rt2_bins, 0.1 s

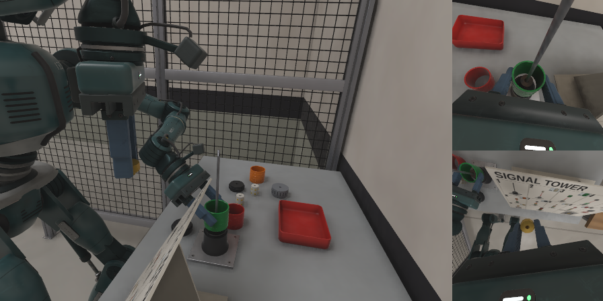R 484 -245 1084, 0 1 -100, 37 -93 -1, 27. L 559 -23 868, 79 -18 -58, -22 -98 0, 56. Base. Camera 657 -506 1217, -16 92 -36, 98 19 5

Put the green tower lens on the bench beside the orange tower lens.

0 128 128 128 128 128 128 255 128 128 147 128 128 128 151 128 128 128
